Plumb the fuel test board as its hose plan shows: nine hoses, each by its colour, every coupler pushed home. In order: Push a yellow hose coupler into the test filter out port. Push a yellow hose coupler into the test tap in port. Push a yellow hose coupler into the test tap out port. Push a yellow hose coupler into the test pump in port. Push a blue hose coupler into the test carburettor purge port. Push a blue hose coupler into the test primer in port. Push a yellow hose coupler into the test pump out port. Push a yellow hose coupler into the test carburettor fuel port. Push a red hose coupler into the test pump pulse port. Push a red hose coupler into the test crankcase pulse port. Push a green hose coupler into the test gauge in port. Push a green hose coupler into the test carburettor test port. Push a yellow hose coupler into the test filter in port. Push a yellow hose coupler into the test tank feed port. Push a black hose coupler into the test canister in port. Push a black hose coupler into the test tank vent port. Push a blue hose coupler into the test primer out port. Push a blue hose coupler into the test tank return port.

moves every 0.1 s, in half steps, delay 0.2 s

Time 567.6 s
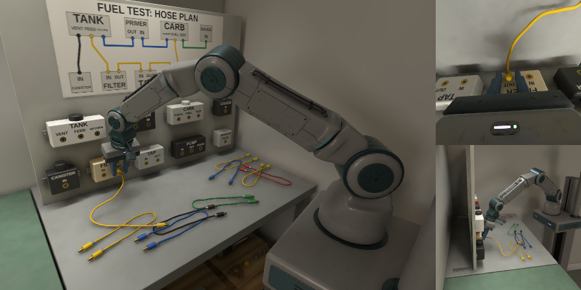C522 R420611448477594526425500434029e504515396

R512478487
R521458476
R533444463
R540446455500504500500
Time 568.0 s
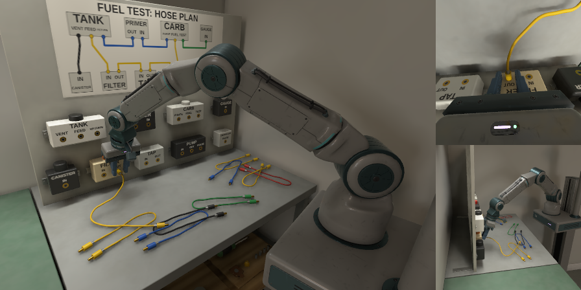C522 R421609447477594526425500434029e505513395

R541456444500516500500
R537470439501532502500
R514492453503548501500
R495510471505560502500
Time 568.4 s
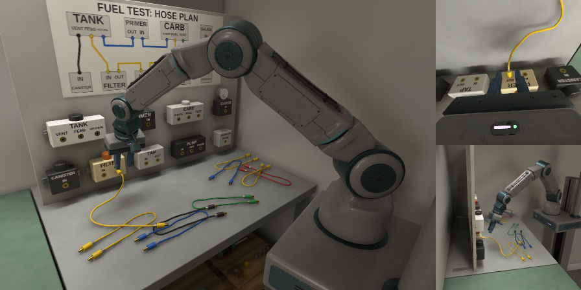C522 R428599438477593528422500437029e511502387

R484522481504566500500
R489520474504568500497
R504514460503568501500
R520512445503568501500
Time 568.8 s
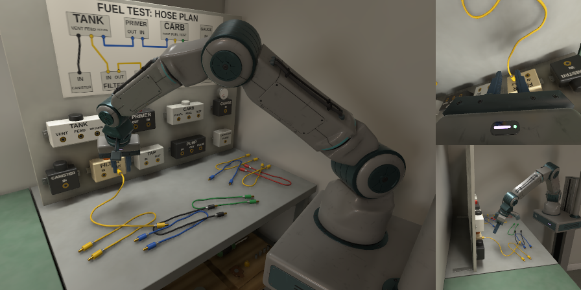C522 R429600431489592537404500471029e507507374

R535508431500568500500
R547506420498566501500
R556504411498566501500
R561506413497566499500
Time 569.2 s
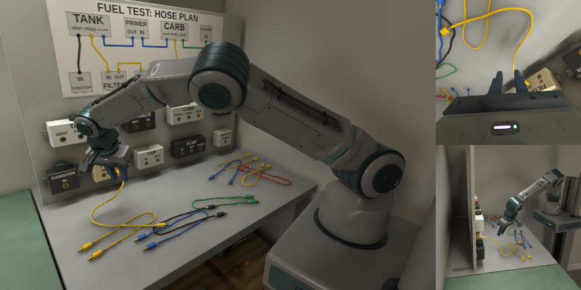C522 R432602421507592539402500518026e503515364

R560516423496568500500
R555528441496568500500
R552540461498568501500
R547550478498568501500
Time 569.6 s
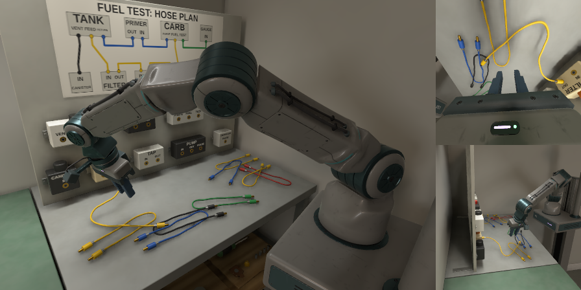C522 R444603404523592531420500560026e505515354

R544560489498566501500
R539560498497560499500e481532507
R532550506499546498500
R525536510500532500500
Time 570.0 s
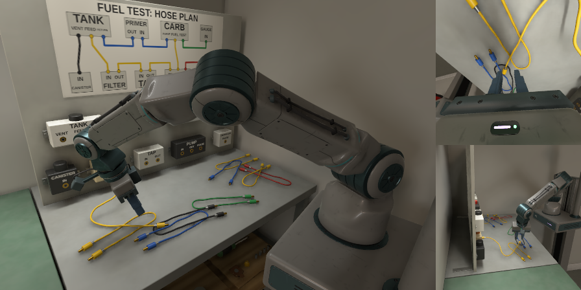C522 R454613398533593517455500590026e504518353

R513518509
R505506502
R499500498
hold
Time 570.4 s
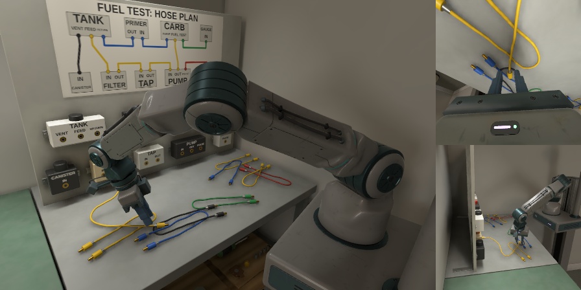C522 R459621400537593508479500598026e502522354

R500500500500500500489
R501502502
R501506502
R502508504
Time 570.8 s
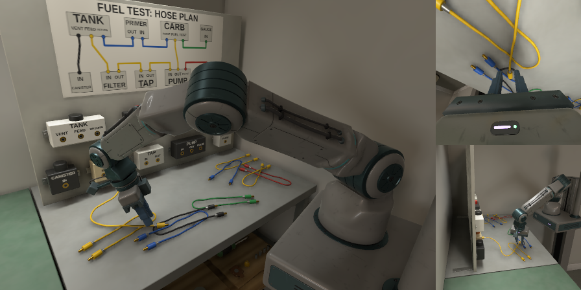C522 R459621399537593508479500598024e502522354

R502508504
R502508504
R502510504
R502510504
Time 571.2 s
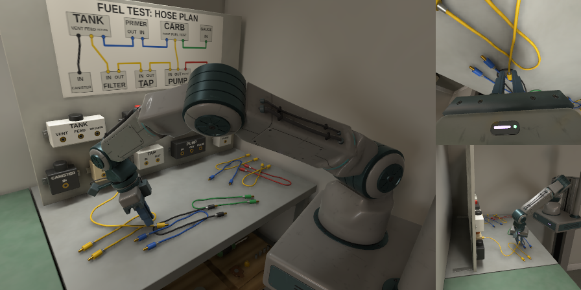C522 R459622400537593508479500598015e501523354

R502508504
R502508504
R501510502
R503512501
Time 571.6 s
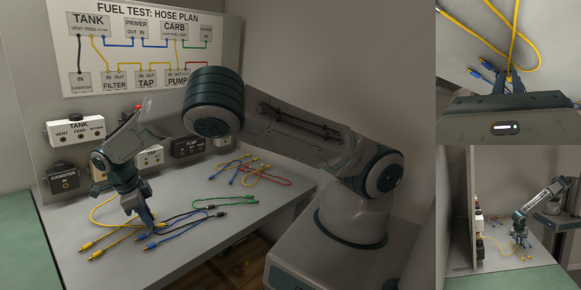C522 R459624401537593508479500598015e501524355

R502512499
R500512500
R500510500
R500500500
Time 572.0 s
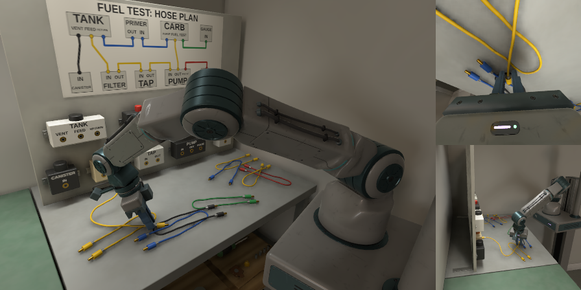C522 R460626401537593508479500598015e500525355

hold
hold
hold
hold
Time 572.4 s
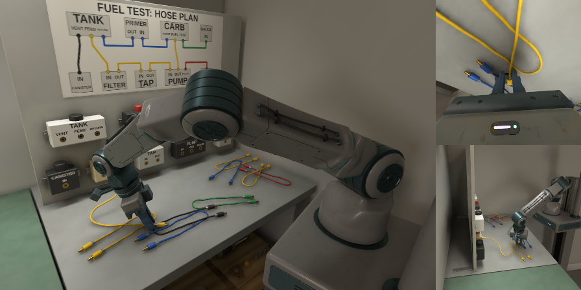C522 R459626401537593508479500598015e500525355

hold
hold
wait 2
R500498500500500500486
hold
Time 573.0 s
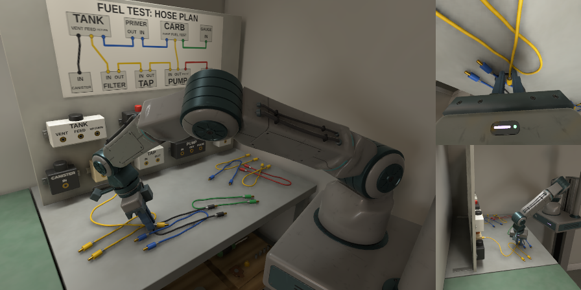C522 R459626401537593508479500598015e500525355

hold
R501498502
R502488513500496500500
R504478525500490500500
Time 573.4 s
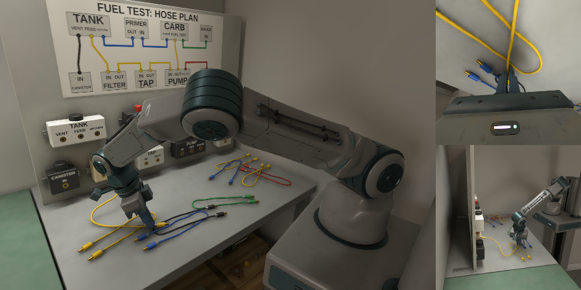C522 R459626401537593508479500598004e500525355

R505478538500486500500
R505488542500484500500
R505498545500482500500
R505506545500482500500
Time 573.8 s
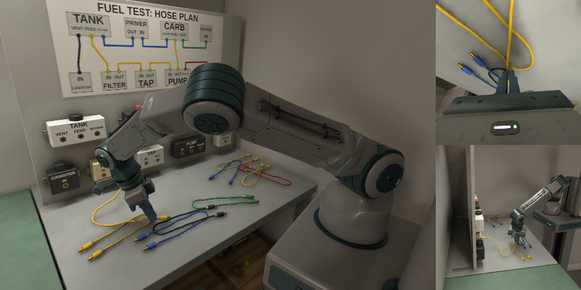C522 R460623406536593511472500596004e501523356

R505514542500484500500
R505522533500488500520
R503518519500492500500
hold
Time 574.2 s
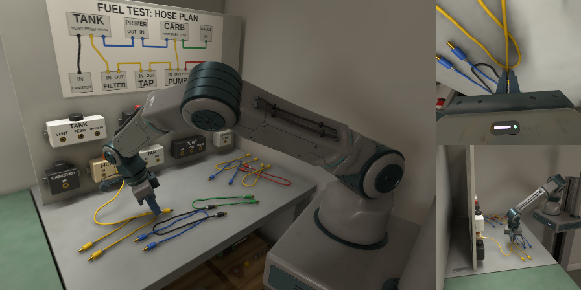C522 R461625414535593514461501592010e500523360

hold
hold
hold
R503500501500500500508
R505500502500502500500
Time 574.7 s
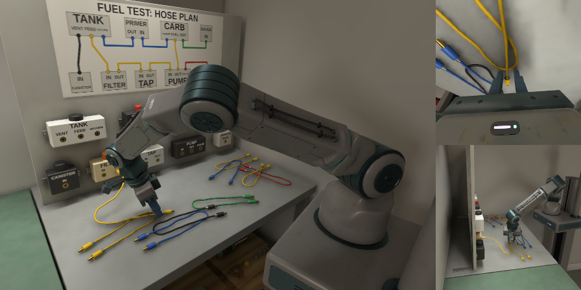C522 R461626416534593515459500591024e499524361

R508500503500504500500
R511502504501506502500
R513502503501506502500
R512502501500506500500
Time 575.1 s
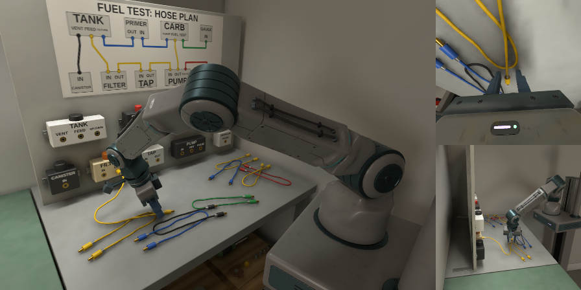C522 R462626416535593515460500592032e499523361

R510500502
R511502504500504500500
R508502503500504500500
R505506502
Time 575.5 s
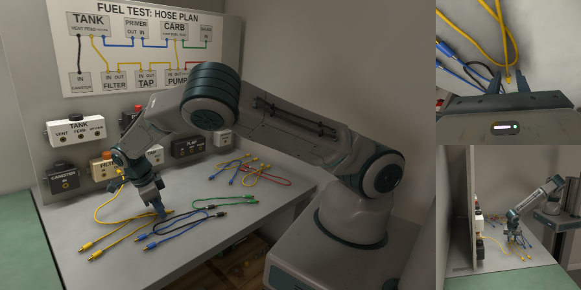C522 R465627417535593514463500593032e500523361

R500510500
R500512500
R500500500
hold
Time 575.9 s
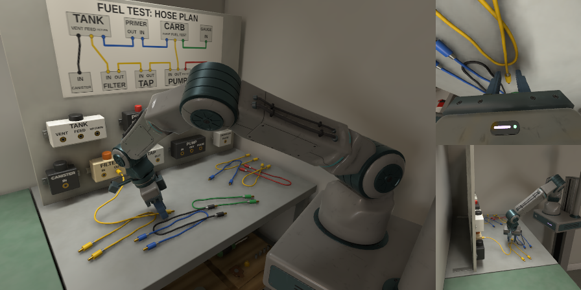C522 R465627417535593513465500594032e500523362

hold
hold
hold
hold
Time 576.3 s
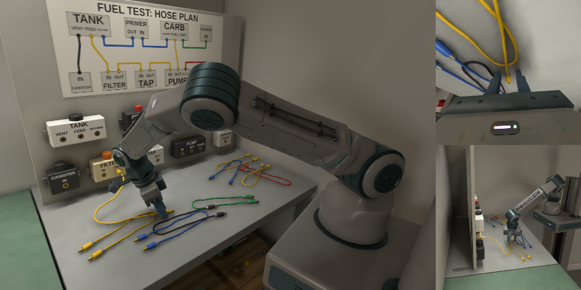C522 R465627417535593513465500594032e500523362

hold
R500500500500500500468
hold
hold
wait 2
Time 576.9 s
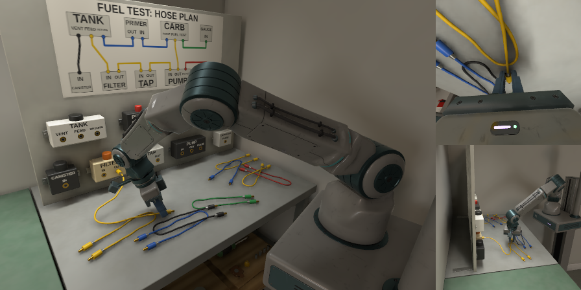C522 R465627417535593513465500594013e500523362

hold
R500474500
R503446501500498500500
R507426510500484500500
R513430521502470499500
R515442530502454499500
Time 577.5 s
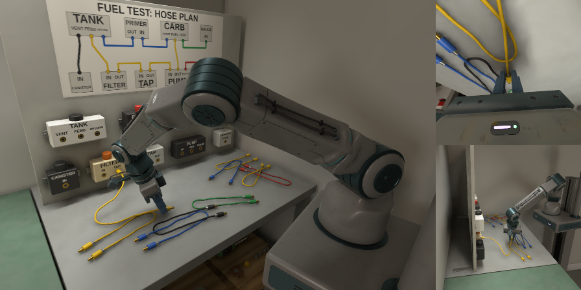C522 R465623417535593513465500594013e501520361

R518458536502442499500
R515470539500434500500
R509476540502434499500
R499480538502434499500
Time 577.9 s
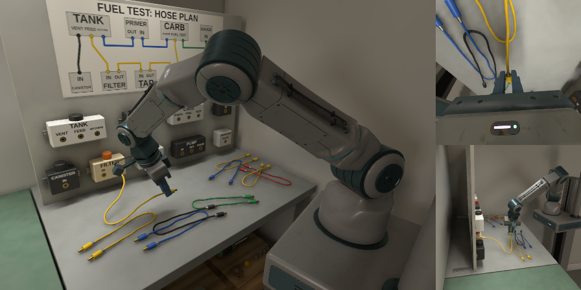C522 R468611422530593523439500579013e507509360

R491482536502436499500
R487486536500436500500
R482488536500436500500
R480490535503434501500
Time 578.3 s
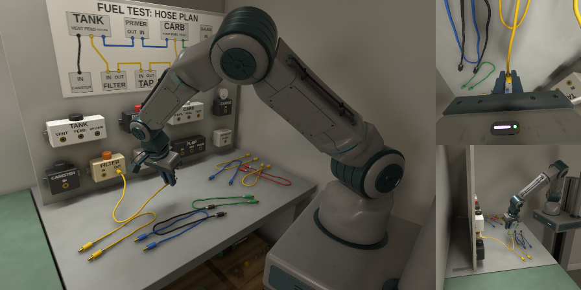C522 R468607430517592534410500544013e513501363

R475490535503434501500
R475494535502434499500
R475496539500436500500
R475500539500436500500
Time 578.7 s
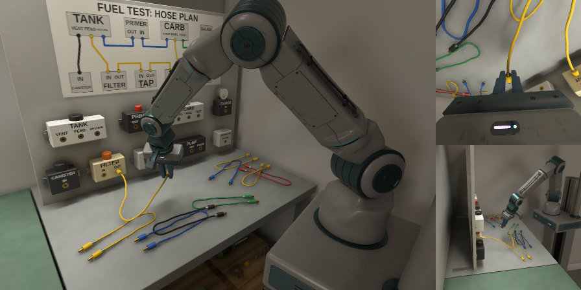C522 R464605437500592539400500500013e517495370

R474504542501436502500
R467510546501440502500
R463514550500448500500
R460518549500464500500
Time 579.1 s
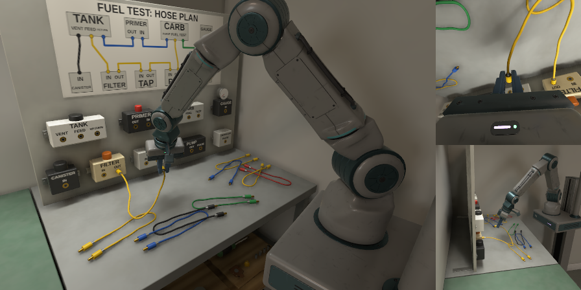C522 R459605444483592535410500456013e521491384

R462520544500482500500
R464520536
R468518530
R480510519
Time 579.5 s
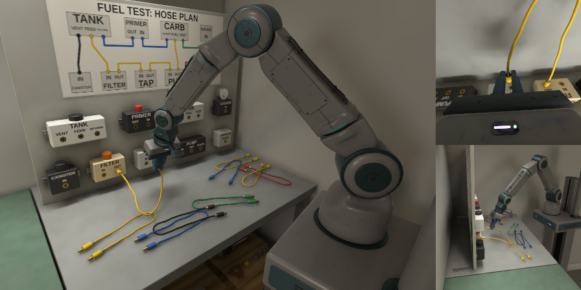C522 R451608454475592530425500434013e520494400

R493504508
hold
hold
hold
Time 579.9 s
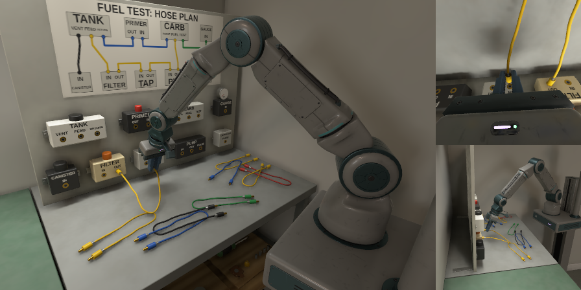C522 R447611458475592530425500434013e517499403

R499500503
R496500506
R493500508
R491500509
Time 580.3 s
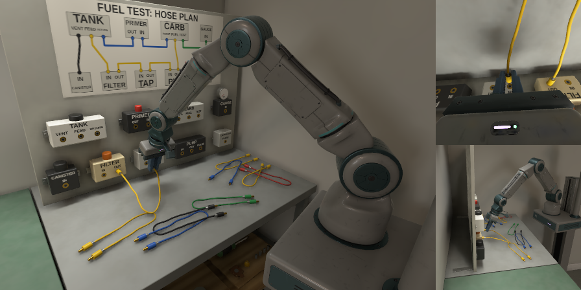C522 R447611458474592530425500434013e517499403

R493500508
R493500508
R493500508
R491500509
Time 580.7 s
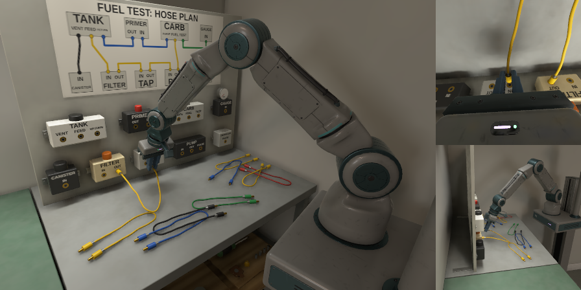C522 R445611460475592530425500434013e517500404

R494500510
R492498511
R494498510
R492500511
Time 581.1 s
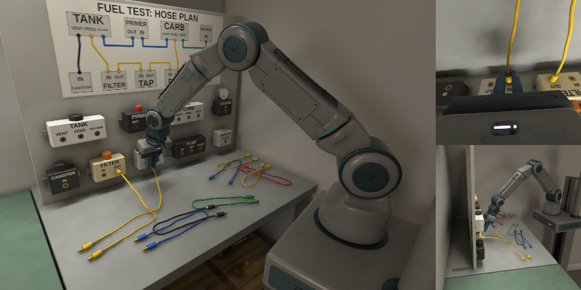C522 R444611462475592529425500434013e516501406

R490500512
R488500515
R488500515
R486500516
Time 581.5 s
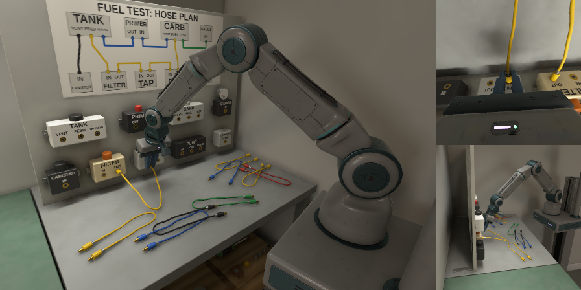C522 R443611463475592529425500434013e515503407

R483500520
R479500522
R483500520
R499502503501500502500
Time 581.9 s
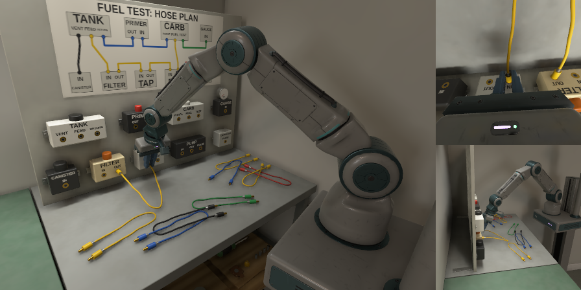C522 R442611464476593528425501434013e515504408

R499500503502500504500
hold
hold
R498500505
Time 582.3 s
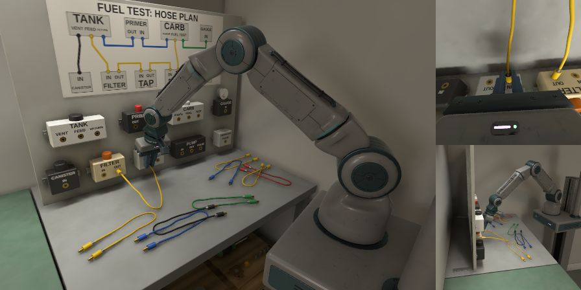C522 R442611464475593528425500434013e515503408

R497500504
R497500504504500503500
R500498500
R502498499
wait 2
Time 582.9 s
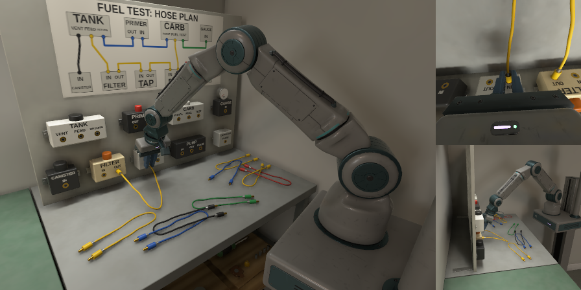C522 R442611464475592529425500434013e515503407

R502498499500500500516
hold
hold
hold
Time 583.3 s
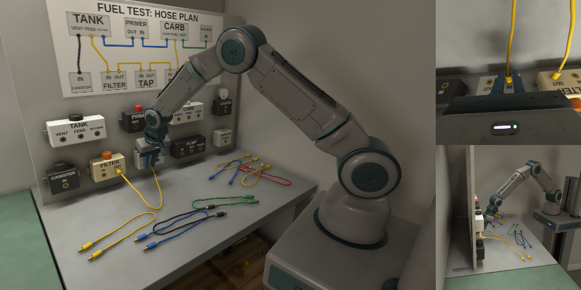C522 R442611464474592529425500434029e515503407

R504494494
R512476485
R524456472
R535442462
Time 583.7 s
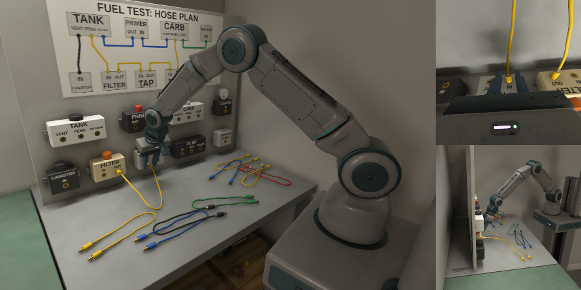C522 R442610463474592529425500434029e516503407

R551446459500504500500
R573456463501512502500
R596472485503526501500
R607490525503540501500
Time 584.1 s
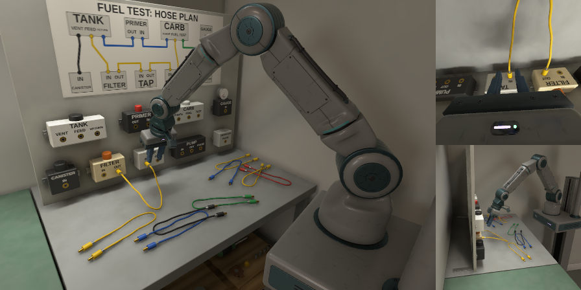C522 R450600456474592530424500435029e522493401

R607508558503550501500
R608516573503554501500
R611514569503554501497
R615510563500552500497
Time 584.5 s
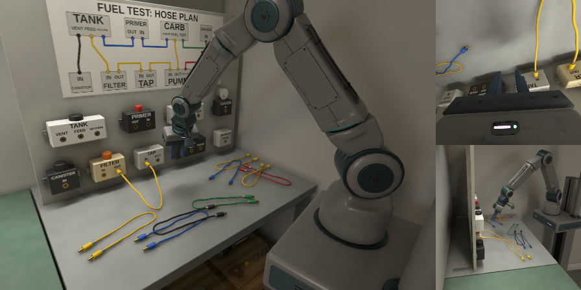C522 R471598461483591538409500459029e529485394

R616510558496552500500
R619510554493552499500
R620510552493550499500
R621510549493548499500
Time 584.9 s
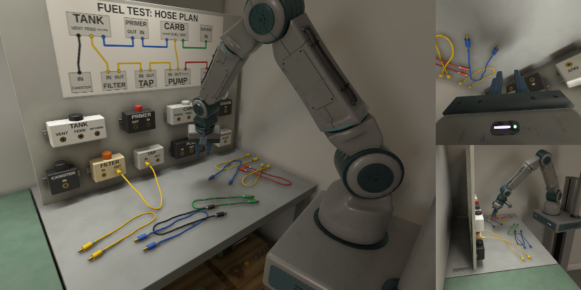C522 R494600474497591541400499494026e529486395

R621512549494548501500
R620518552494546501500
R618524552496542500500
R615530554498538501500
